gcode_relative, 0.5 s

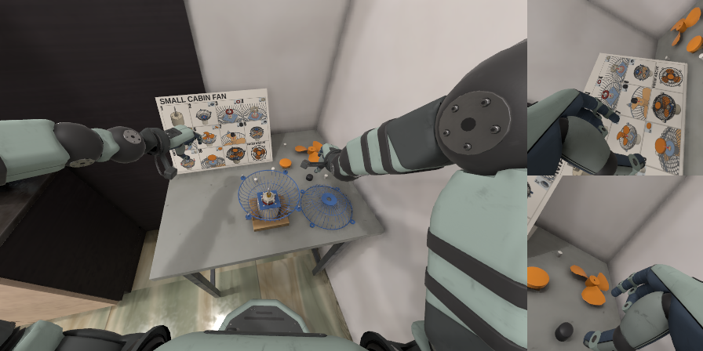R 569 -176 139, 34 11 -93, 92 -27 30, 34, tips 13 7 104, 13 72 105, 5 36 62, -8 34 55. L 542 226 211, 41 1 -91, -79 50 -35, 31, tips 13 -9 104, 13 -69 105, 5 -37 62, -8 -34 56. Base. Camera 132 3 560, 66 1 -75, 2 -100 0

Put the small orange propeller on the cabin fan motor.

T1 G91 G1 X87.5 Y-8.8 Z-30.6 A12.9 B6.5 C-23.4 S34.8
T2 G91 G1 X0.0 Y0.0 Z0.0 A0.0 B0.0 C0.0 S31.0
